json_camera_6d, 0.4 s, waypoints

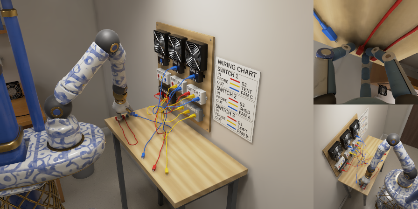R -200 69 1595, -7 61 79, -95 20 -24, 18, tips 0 -34 146, 7 4 147, -8 4 147. Base. Camera 771, -4 -90 -44
{"arm": {"position": [-0.200, 0.069, 1.595], "rotation": [0.311, 0.764, -0.566, -0.948, 0.205, -0.244], "gripper": 0.018, "thumb": [0.000, -0.034, 0.146], "index": [0.007, 0.004, 0.147], "middle": [-0.008, 0.004, 0.147]}, "base": [0.000, 0.000, 0.000]}

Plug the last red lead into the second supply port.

{"arm": {"position": [-0.200, 0.073, 1.596], "rotation": [0.311, 0.763, -0.566, -0.948, 0.206, -0.244], "gripper": 0.021, "thumb": [0.000, -0.033, 0.146], "index": [0.010, 0.005, 0.148], "middle": [-0.006, 0.003, 0.147]}, "base": [0.000, 0.000, 0.000]}
